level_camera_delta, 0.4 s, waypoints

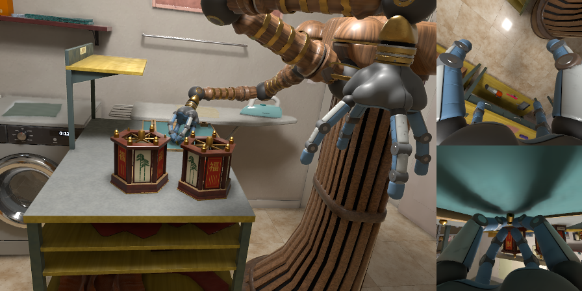R -143 503 1476, -22 65 -73, 54 -54 -65, 18, tips 0 -20 178, 20 3 178, 0 18 177, -18 0 176. L 297 203 571, 0 100 0, -2 0 100, 195, tips 0 110 179, 110 0 179, 0 -110 179, -110 0 179. Base. Camera 544, 3 33 94, 99 -10 0

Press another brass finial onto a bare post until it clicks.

R504502510500500500497t500503498i496497498m500500500r500500500 L500500499500500500500 B500500500
